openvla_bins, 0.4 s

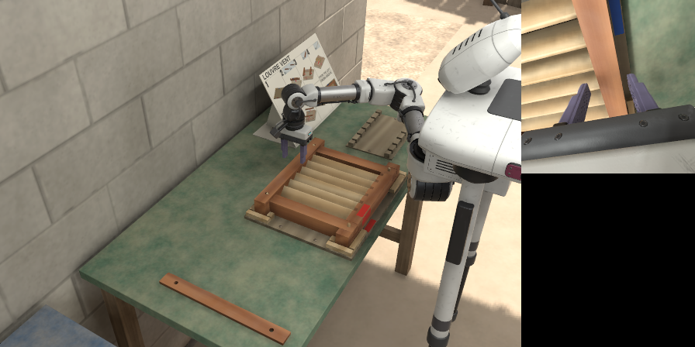R 110 -56 1826, 4 80 60, -84 -30 45, 56. Base. Camera 1171, -4 -80 -60

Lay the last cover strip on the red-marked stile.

128 128 128 128 128 128 131 107 159 128
